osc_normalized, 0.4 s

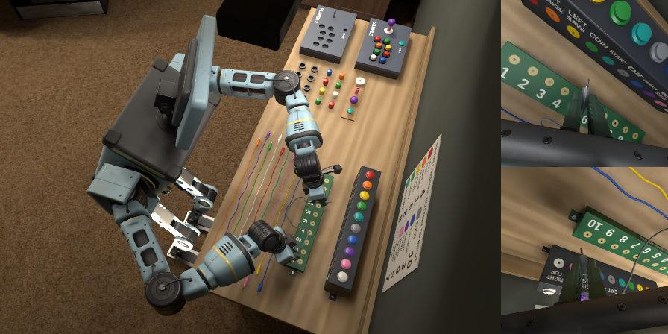R 600 -183 126, 48 19 -86, -63 76 -19, 11. L 632 39 115, 39 -3 -92, 36 -91 19, 11. Base. Camera 612 -593 1396, -18 45 -87, 93 36 -1

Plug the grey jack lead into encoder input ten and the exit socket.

[0.071, 0.022, -0.008, 0.329, -0.215, -0.223, 1.00, 0.117, -0.307, -0.069, -0.053, -0.058, -0.391, 0.99, 0.000, 0.000, 0.000]
